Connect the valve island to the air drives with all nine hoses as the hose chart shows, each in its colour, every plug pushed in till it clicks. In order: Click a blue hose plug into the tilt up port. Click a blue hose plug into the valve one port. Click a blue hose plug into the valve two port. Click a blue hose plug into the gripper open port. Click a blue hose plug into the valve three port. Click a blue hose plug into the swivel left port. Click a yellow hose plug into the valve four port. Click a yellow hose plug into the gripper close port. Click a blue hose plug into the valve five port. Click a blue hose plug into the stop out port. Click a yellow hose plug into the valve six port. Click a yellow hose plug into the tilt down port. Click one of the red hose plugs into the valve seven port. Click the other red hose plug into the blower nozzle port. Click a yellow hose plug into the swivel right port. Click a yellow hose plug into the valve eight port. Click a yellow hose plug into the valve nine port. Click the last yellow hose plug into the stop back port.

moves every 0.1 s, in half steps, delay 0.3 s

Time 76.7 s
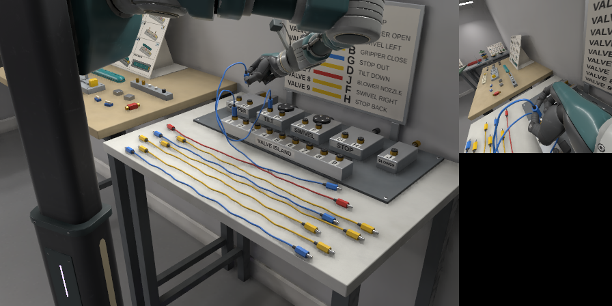C528 R508609564421561504504499600002t517534606i518558607m506545562r490543555l478542550e555545463

R514540494t501507497i501493496
R504518498
hold
hold
hold
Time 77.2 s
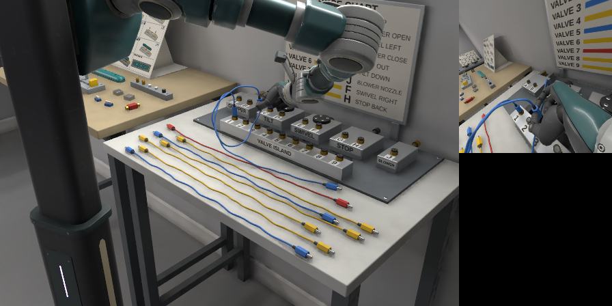C528 R518626560424560526532499595002t516534606i518558607m506545562r490543556l478542551e552555456

hold
R482502504502500504500
R466506508504500508500
R456512510504500512500
R456514510504502512500
R466516508504502508500
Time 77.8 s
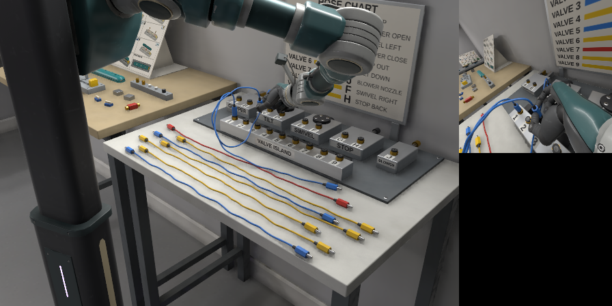C528 R518627560424560526532499595002t517534606i518558607m506545562r490543556l478542551e552556456

R478516504502500502500t502509496i502492497
R488510502
hold
hold
hold
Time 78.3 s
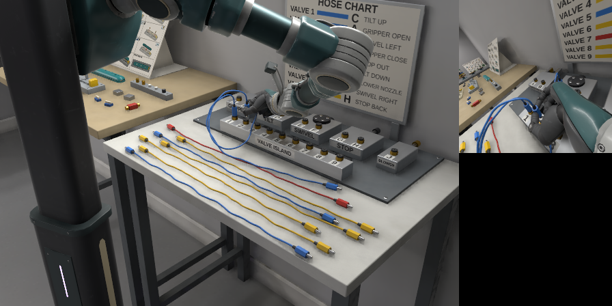C528 R508631563420552528532498595002t517534606i519558607m506545562r490543556l478542551e549564458

hold
R496500498496500498500
R496504498488498492500
R496506500488498490500
R496508502494500494500t501510495i500491495
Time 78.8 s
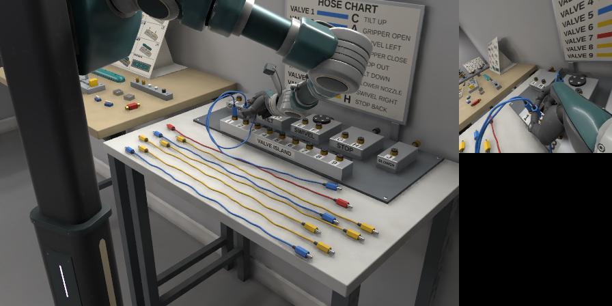C528 R508632563420553528532499595002t517534606i520558608m506545562r490543556l478542551e549564458

R496510502t501509496i500492496
R496508502
R496510500t501510495i502491495
R498498498t501513494i502489494
hold
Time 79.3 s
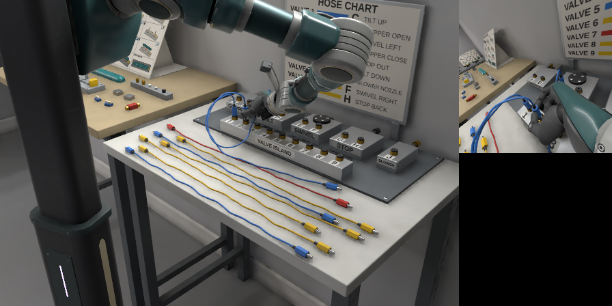C528 R507633563422558524532503595002t518534606i518558607m506545562r490543556l478542551e550561462

hold
hold
hold
hold
Rt501509496i502492496r500500499
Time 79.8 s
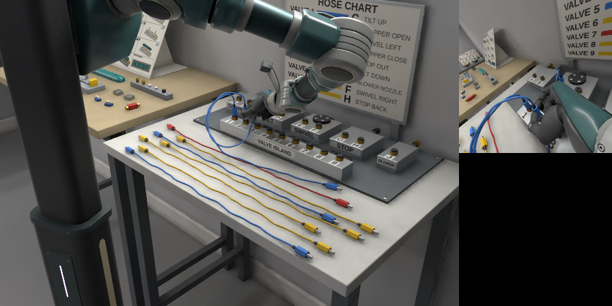C528 R507633563422558524532503595002t518535606i518558607m506545562r490543556l478542551e550561462

R496496500
R496490500
R496488500
R498492500
hold
hold
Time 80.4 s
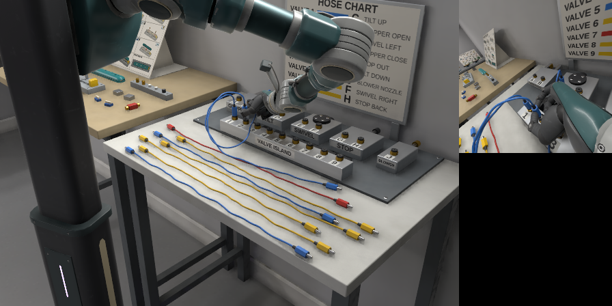C528 R507633563422558524532503595002t518535606i519558608m506545562r490543556l478542551e550560462

hold
R498500498
R498500496
R498502494
R498504494
R498506494
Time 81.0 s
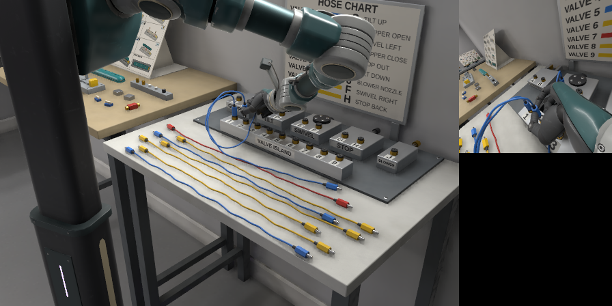C528 R507632563422558524532503595002t518535606i520558608m506545562r490543556l478542551e551560462

R496506500
R494508504
R496508502
R498508498t501510495i501491495
R496498500t500512494i501489494
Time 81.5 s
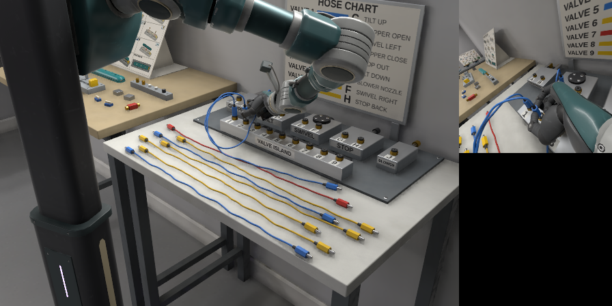C528 R507633563422558524532503595002t518535606i520558608m506545562r490543556l478542551e550560461

Rt500513494
hold
hold
hold
hold
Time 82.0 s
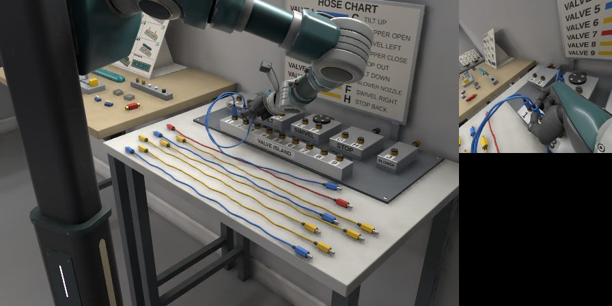C528 R507633563422558524532503595002t518535606i518558607m506545562r490543556l478542551e550561462

R498494500t501514492i503487492
R498488500t501516491i503485491
Rt502515492i503486492
Rt501510495i502490495l500500499
Rt500509496i501492496
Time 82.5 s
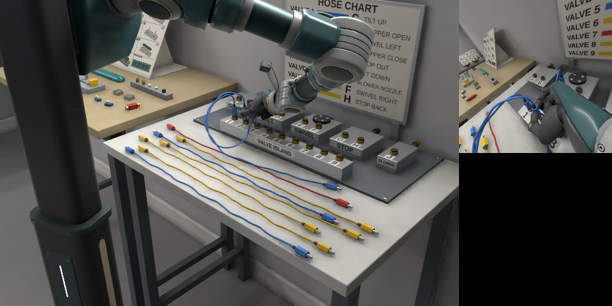C528 R507633563422558524532503595002t518535606i518558607m506545562r490543556l478542551e550560462

hold
Rl501500500
R496498498506500502500
R498500496512500502500
R500502494514500502500
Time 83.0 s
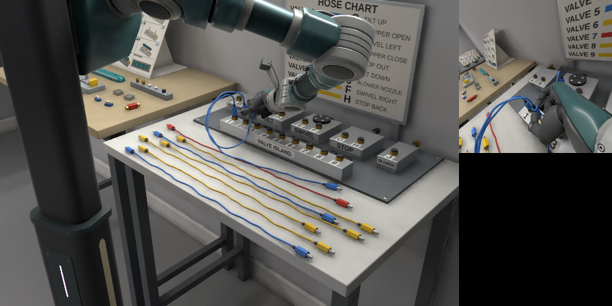C528 R507632563422558524532503595002t517535606i518558608m506545562r490543555l478542550e551560462

R500502496514500502500
R498504500510500502500
R496506504
R496508506
R496508502
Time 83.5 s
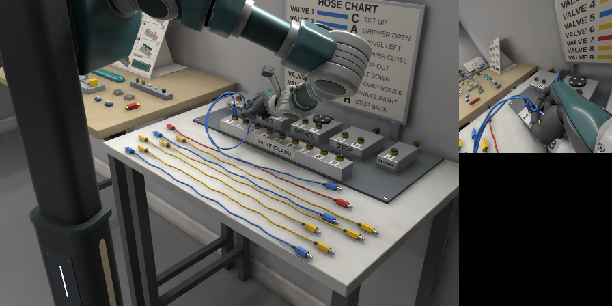C528 R507633563421554530532494595002t517535606i518558608m506545562r490543555l478542550e548565458

R496508500
R496510498t501510495i502491495
R498512498t501512494i502489494
R498498500t501514493i502487493
Ri503487493
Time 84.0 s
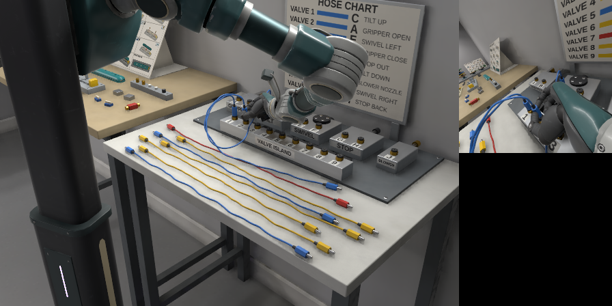C528 R507634564421553530532493595002t518535606i518558608m506545562r490543555l478542550e547568458

Rt501514492
hold
Ri503487492
hold
Rt502512494i502489493
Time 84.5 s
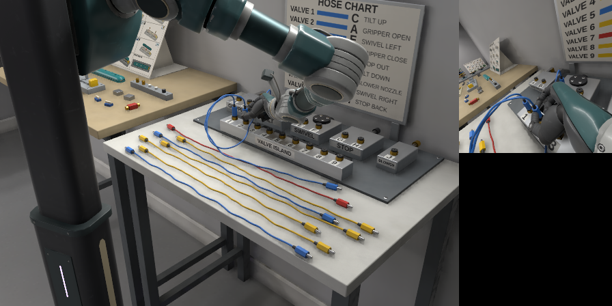C528 R507634564421553530532494595001t517535606i518557608m506545562r490543555l478542550e547568458

Rt502509496i502492495
R498500498502500504500
R498502496504500510500
R498506496504500508500
R498510498
R498514496t501511495i501490495
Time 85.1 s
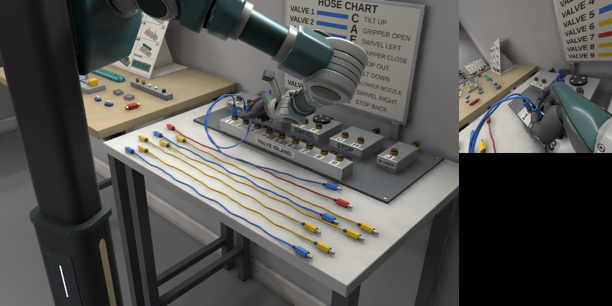C528 R507634564420551531532493594002t517535606i519558608m506545562r490543555l478542550e546569458

R498518494t501513494i501488494
R498520492t501515492i502486492
R498520492t501516492i503484491
R496518494t501517491i504483489
R496514496t501517490i504482488
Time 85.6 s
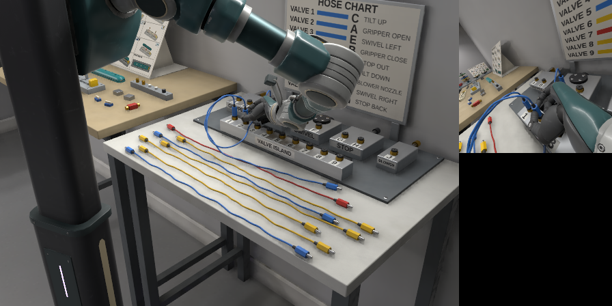C528 R507636563418548532532492594001t519536605i518558608m506545562r490543555l478542550e545571458

hold
R496512496
hold
hold
R496516494
R494518494
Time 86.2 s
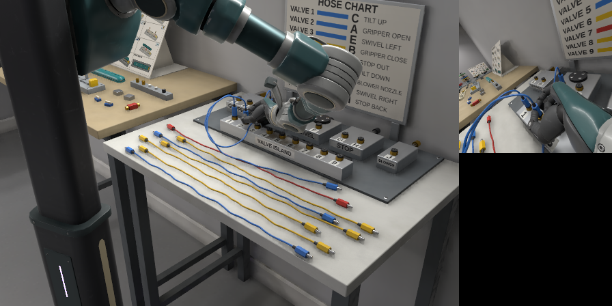C528 R507637563419548532532492594000t519537605i518558608m506545562r490543555l478542550e544572458

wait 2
R496510494t500514493i504484490m500500501r500499501l500499501
R496502494t499505498i502493495m500499505r500499502
Rt498495502i500504499m500497508r500496506l501497505
R496502494t498492501i499508500m500499507r500497509l501498508
Rt498489502i499508500m500500506r500498509
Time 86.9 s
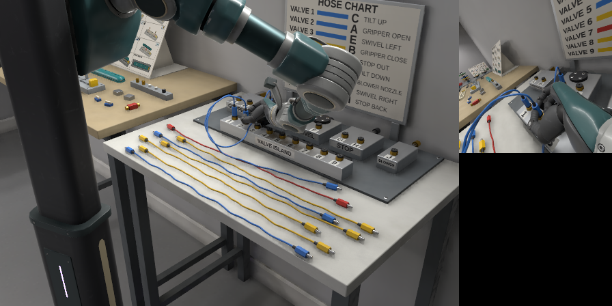C528 R507637563419549532532492594000t520537604i518558608m506545562r490543555l478542550e544572458

Ri499507500m500501505r500500507l500500504
Rt500497501i500502500l500500502
Ri500499500r499500503l500500502
Rt500501500
R500490496t500499500i500501500
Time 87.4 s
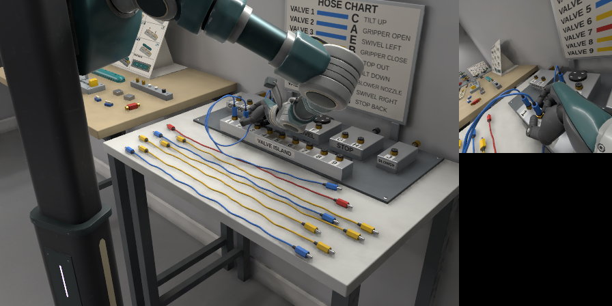C528 R507637562419549531532493594014t517527606i518567608m506543573r490540566l479539558e545572457

R510468492l500499501
R522442484
R530420472500502500500r501500499
R536412456500506500500r501500498l500500499
R546416440500508500500
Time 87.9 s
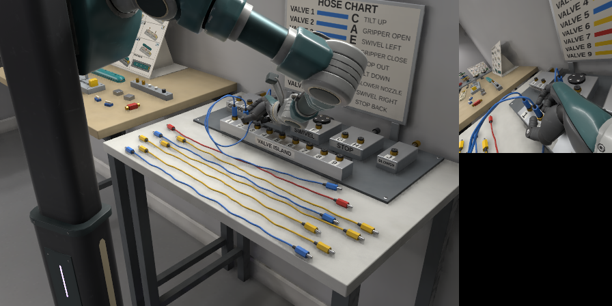C528 R509633562419549531532493594015t517526606i517568608m506544574r489540569l479539560e546569456

R559434428500510500500t500502500i500499500r500500498
R571456419500510502500t500504499i500496499m500500499
R577476415500510500500t500501500i500498500m499500500
R581488413498512494500t500502499i500498499
R575494415492514482500t500507497i501493497m500500498r500501498l500501498
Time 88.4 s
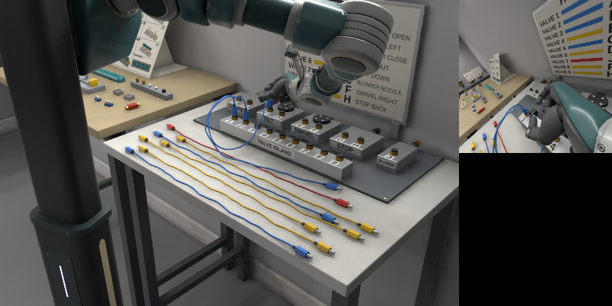C528 R522613547421550537539493592015t518527606i517568608m506544574r490540566l479539560e551550441

R563496422482514466500t500499500i500499500m501500500r500501500l501500500
R551498430474512456500t500503499i500495499m500500499r500500499l501500499
R541498434472512452500t500497502i499503502m500500502r500500501l500500501
R536498438472512452500l500500501
R532498440470510452500m500500501
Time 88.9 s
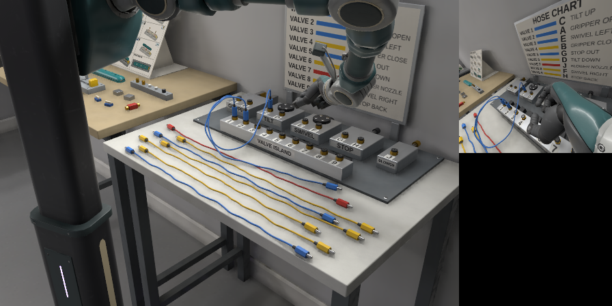C528 R543611525437566540548493587008t517531605i518563606m506543573r490541565l479539559e549528428

R530498442468510452500
R526500444468510452500
R524500444468510454500e480480478
R524502444466508454500e486484486
R524506444466508454500e494490496
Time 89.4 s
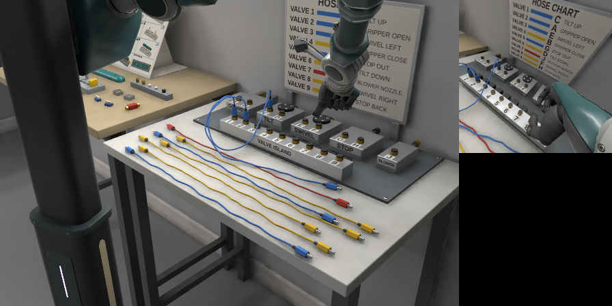C528 R554611508476595521555495584010t518529606i517565608m506543574r490541566l479539560e542511420

R524512446466508454500e502504500
R526520446466508454500e512518510
R526530448464508454500
R524544452462508456500
R522560456462508456500
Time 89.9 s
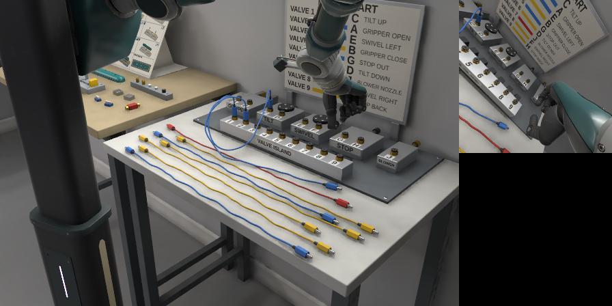C528 R563613491517598490560497580010t517529606i517565608m506543574r490541566l479539560e539508416

R522572462466506460500
R518582468476504472500
R514582474484502482500
R508568480
R504544486
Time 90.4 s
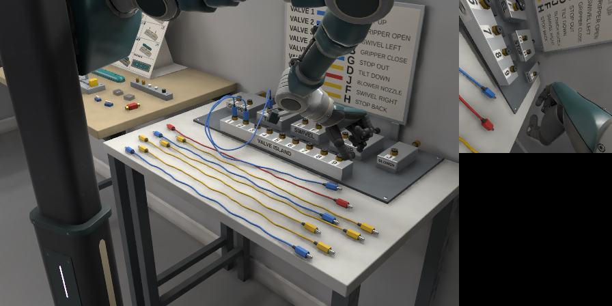C528 R570625478548579461564499577010t517529606i517565608m506543574r490541566l479539560e547524425

R500520494
hold
hold
R498498500
R492498504500494500500
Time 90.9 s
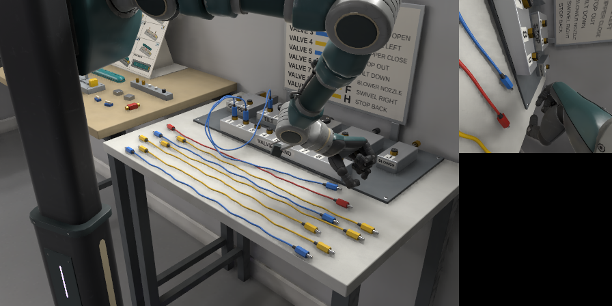C528 R573640474553572455564500576010t517529606i517565608m506543574r490541566l479539560e549537430

R482500514500480500500
R474502520500468500500
R472504522500462500500
R474502520500462500500
R476502520500462500500
R476502518500462500500
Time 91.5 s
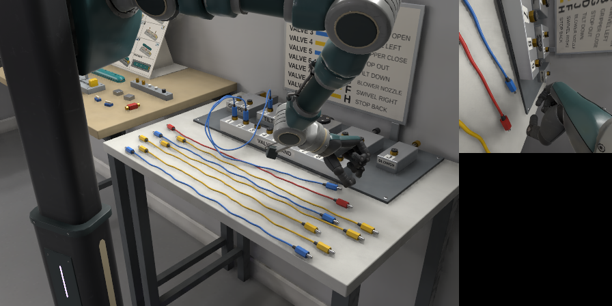C528 R571640476557572461557500582010t517529606i517565608m506543574r490541566l479539560e549536430

R474504518500462500500
R474512522502466500500
R472528524502476500500
R476538520500486500500
R488538512
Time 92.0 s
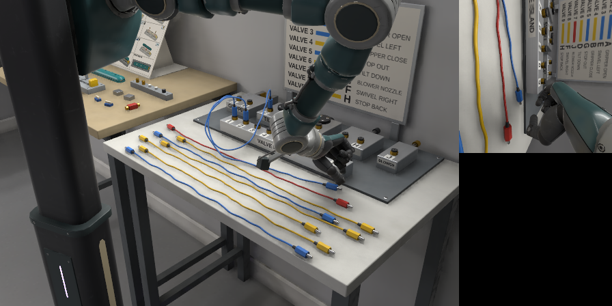C528 R565641483568572485521501598010t517529606i517565608m506543574r490541566l479539560e548534429

R494528502500504500500
R492514496500516500500
R490502494500524500500
R490498494500526500500
R490498494500526500500
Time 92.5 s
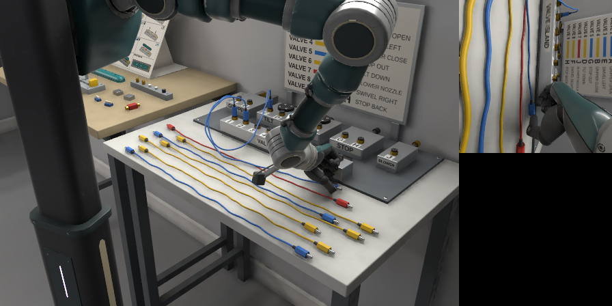C528 R561649487569572493510500599010t517529606i517565608m506543574r490541566l479539560e549542431

R490498494500526500500
R492500494500522500500
R494500498500512498500
hold
hold
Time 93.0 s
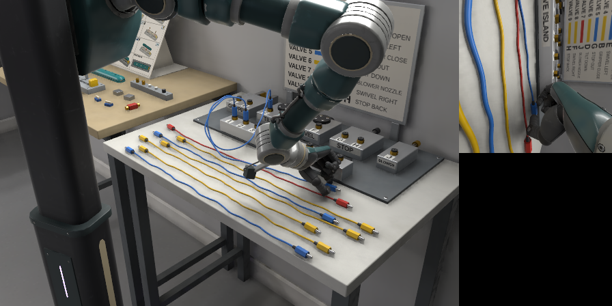C528 R558650485565572477533500594010t517529606i517565608m506543574r490541566l479539560e549547433

R498498500500500500500
hold
R498502500
R498512500
R498516498
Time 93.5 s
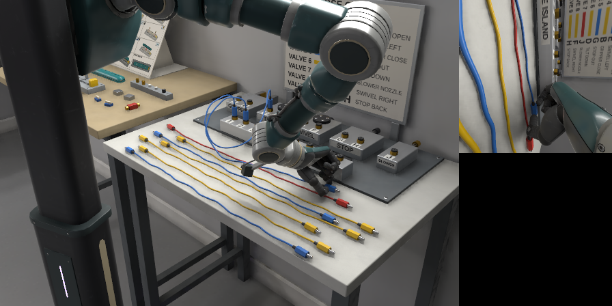C528 R558650485564572474538500592010t517529606i517565608m506543574r490541566l479539560e549549434

R498512498
Rt501505500i501495500
hold
hold
Ri501495500
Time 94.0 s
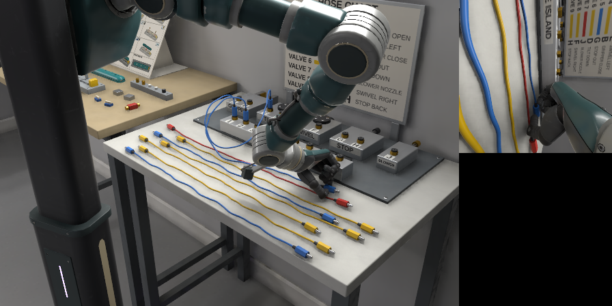C528 R558652485565572474538500592010t517530606i517565607m506543574r490541566l479539560e548550434

hold
Rt501500501i500498501
Rt501503498i501494498m500500499r500500499l500500499
R496506496t502511494i502488494m500500497r500500497l500500497
Rt503517490i504482490l501500497
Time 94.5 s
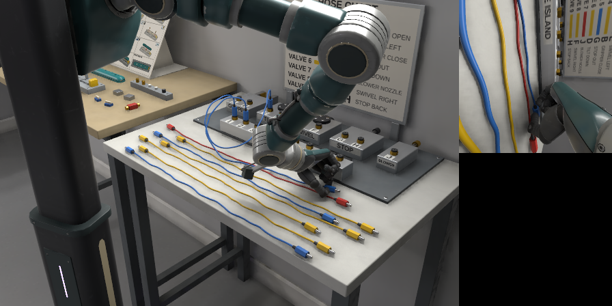C528 R558652485565572474538499592004t517534606i518562607m506543574r490541566l479539560e548550434

Rm500500497r500500497
Rm500500497r500500497l501501497
Rm500500497
Rm500500497r500500497
Rm500500497r500500497l500500498
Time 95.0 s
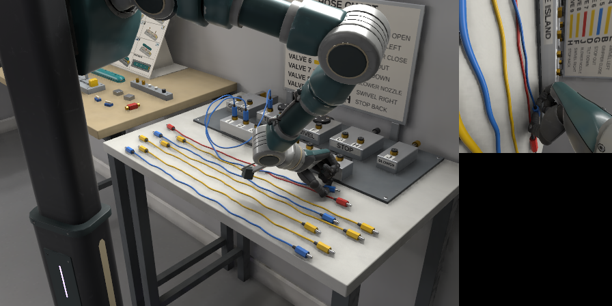C528 R558652485564572474538499592003t517534606i518561607m506543571r490540563l479539557e548550434

hold
R496494498m500500497r500501497l500500498
R496468498
R498436502502500506500t502516490i503484491m500501498l500501499
R496410508508500518500t501512493i502488494m500501498r499501498l500501499
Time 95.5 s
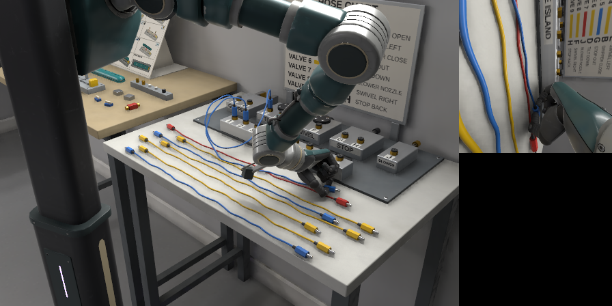C528 R558652485564572474538500592003t517534606i518560607m506543566r491540559l479540553e548550434

R494396514512500532500t500508495i501492497l500501499
R494388516516502544500t501508496m500501498r499501499l500501499
R494390518520502550500t501511494i502491495m500501499r500502500
R494396518520502552500t501512493i502489494
R494402518520504554500t501514492i502488493r500501500
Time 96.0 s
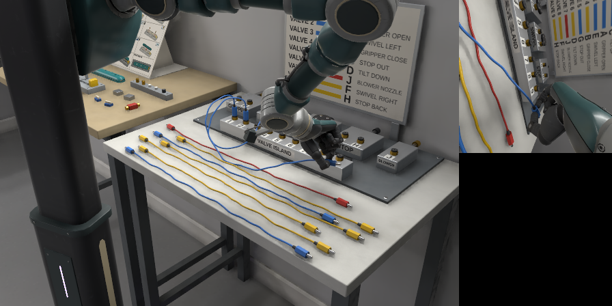C528 R557632487551583479538500592002t518534606i518558607m506544563r490542556l478541551e548531428

R490406520522504554500t502516491i503486492
R484416522524502554500t502517490i503485491
R474426524524502552500t502517489
R462440528522504552500t502519488i503484490
R450456530522504554500t502519489
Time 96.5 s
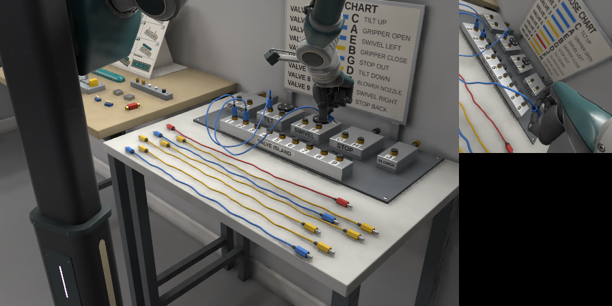C528 R553606493506600497541501591002t518535606i518558607m506545562r490543556l478542551e536498419

R442472532524504554500
R436486531524504552500
R428496531524504550500t502517490i502484491
R420502533524504550500t501512493i501488494r500500499
R412504543522504546500t501508495i501492496
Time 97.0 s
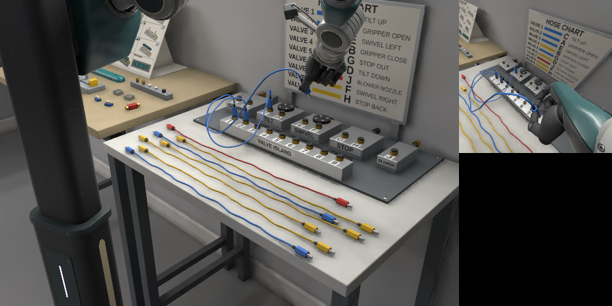C528 R542594501464592516543501590002t518535607i520558607m506545562r490543556l478542551e532487423

R408506559516506534500i501492496
R419506577510506520500
R439508594504504508500t501510495i501491495
R463508608502504500500t501512493i502490494
R485508616500506498500t501514492i502488493
